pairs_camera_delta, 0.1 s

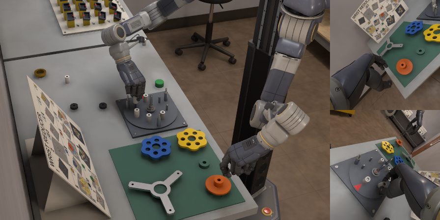R -107 -51 1750, -5 79 61, 64 49 -59, 6, tips 15 31 124, 16 60 125, 7 44 66, -10 42 59, -21 40 53. L 212 177 1377, -3 78 63, 100 -3 9, 41, tips 15 -19 124, 23 -75 125, 7 -75 126, -10 -40 66, -22 -39 60. Base. Camera 1125, 4 -78 -63

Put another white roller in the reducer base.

R: position x=+0 y=+3 z=+3 grip=-6 thumb thumb_x=+0 thumb_y=+6 thumb_z=-1 index index_x=+0 index_y=-5 index_z=-1 middle middle_x=+0 middle_y=+0 middle_z=+0 ring ring_x=+0 ring_y=+0 ring_z=-1 little little_x=+0 little_y=+0 little_z=+0 | L: position x=+0 y=+0 z=+0 grip=-1 thumb thumb_x=+0 thumb_y=+0 thumb_z=+0 index index_x=+0 index_y=+0 index_z=+0 middle middle_x=+0 middle_y=+0 middle_z=+0 ring ring_x=+0 ring_y=+0 ring_z=-1 little little_x=+0 little_y=+0 little_z=-1 | base forward=+0 left=+0 turn_left=+0.0
